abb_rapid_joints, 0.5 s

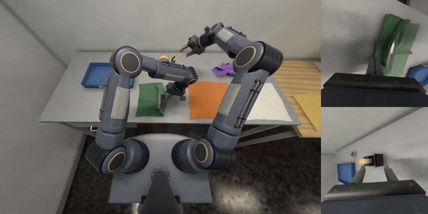R joints 4 47 -1 57 22 56 -10, 696 -167 1009, 38 56 -74, -1 -80 -60, 55. L joints -28 65 25 80 -51 86 74, 417 -50 880, 0 43 -90, 0 90 43, 2. Torso joints 495. Base. Head 0 63. Camera 37 -1 1489, 45 0 -89, 0 -100 0
T_ROB_R: MoveAbsJ [3.5,47.2,-1.2,57.2,22.2,55.8,-9.9], vmax, fine, tool0;
T_ROB_R: g_MoveTo 54.7;
T_ROB_L: MoveAbsJ [-28.2,64.7,25.2,80.4,-51.4,85.8,74.3], vmax, fine, tool0;
T_ROB_L: g_MoveTo 1.6;
Set_torso [495.4];
Set_base [0.0,0.0,0.0];
Set_head [-0.1,63.0];

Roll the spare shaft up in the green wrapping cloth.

T_ROB_L: MoveAbsJ [-28.9,65.7,25.2,79.1,-51.3,85.8,74.3], vmax, fine, tool0;
T_ROB_L: g_MoveTo 0.0;
Set_base [0.1,-0.1,0.0];
